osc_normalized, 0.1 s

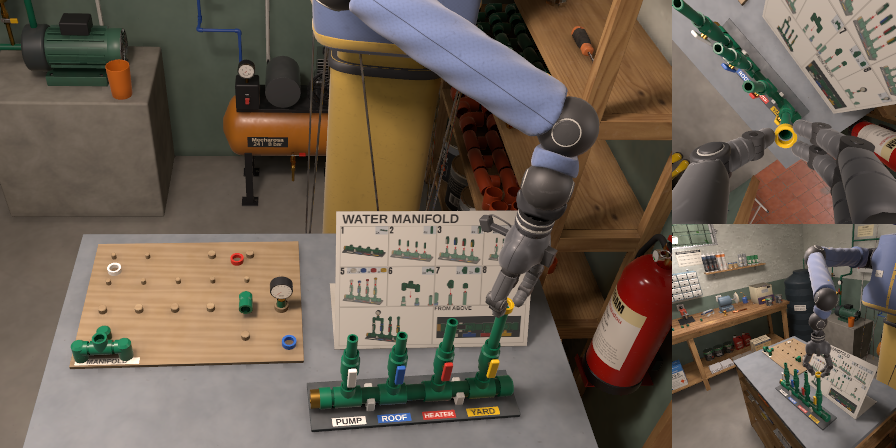R 851 232 1120, 1 -4 -100, -83 56 -3, 22, tips 0 -23 177, 15 21 178, -15 21 178. Base. Camera 1747 -44 2092, -73 -3 -68, -8 100 5

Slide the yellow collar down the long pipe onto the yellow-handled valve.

[0.001, 0.004, -0.046, 0.000, 0.000, 0.000, 0.91, 0.000, 0.000, 0.000, 0.000, 0.000, 0.000, 0.000, 0.000, 0.000, 0.000, 0.000, 0.000]
